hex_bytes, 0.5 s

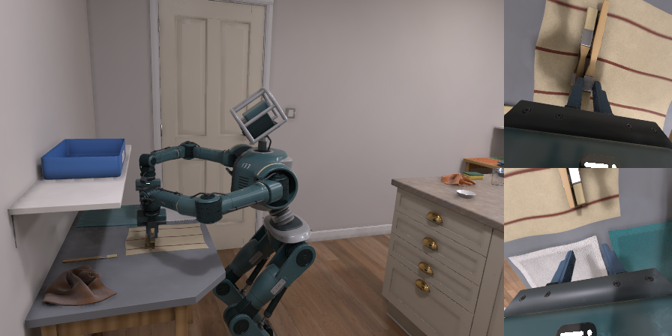R -462 573 1525, 2 99 -10, -96 -1 -28, 50. L -387 626 1318, -9 94 33, 96 -1 28, 19. Base. Camera 1426, 1 24 97, 100 -4 0

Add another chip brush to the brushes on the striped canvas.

8008008008008008008C27B780A84B800800800B03800800800
